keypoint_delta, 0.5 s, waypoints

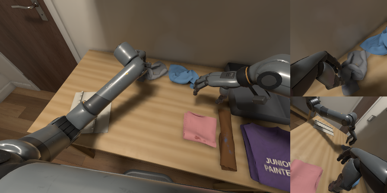R 251 439 309, -3 100 3, -84 -4 54, 72, tips 17 3 124, 28 91 125, 6 92 125, -17 91 121. L -22 493 539, 5 99 15, -25 16 -96, 25, tips 16 -26 125, 25 -68 127, 6 -67 126, -14 -67 122. Base. Head 8 55. Camera 580, 0 82 57, 100 0 0

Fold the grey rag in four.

Rt500500500i500500500m500499500r500500500 L498561502488501460504502510t501512499i501489498m500487498r499487499
